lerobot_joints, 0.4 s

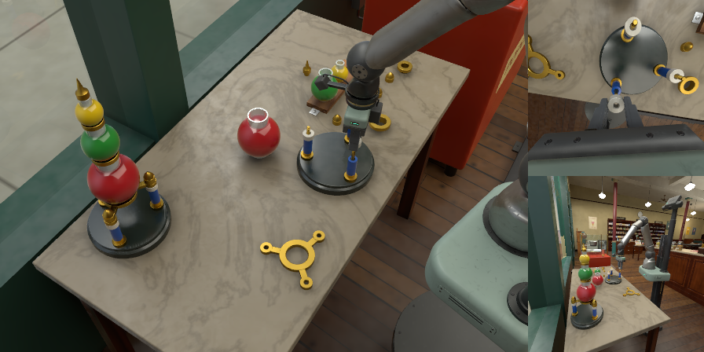R joints -4 16 12 126 -5 38 -10, 416 100 163, 0 0 -100, 50 -87 0, 26. Torso joints 438. Base. Camera -106 814 1085, 49 -41 -77, -67 -74 -3
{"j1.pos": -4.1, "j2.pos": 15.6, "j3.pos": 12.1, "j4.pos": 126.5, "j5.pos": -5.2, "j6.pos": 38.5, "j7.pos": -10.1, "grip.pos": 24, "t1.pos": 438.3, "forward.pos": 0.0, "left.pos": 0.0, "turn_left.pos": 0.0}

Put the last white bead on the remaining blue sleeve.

{"j1.pos": -4.3, "j2.pos": 16.2, "j3.pos": 11.9, "j4.pos": 126.7, "j5.pos": -5.5, "j6.pos": 37.6, "j7.pos": -9.8, "grip.pos": 0, "t1.pos": 438.3, "forward.pos": 0.1, "left.pos": -0.2, "turn_left.pos": 0.0}
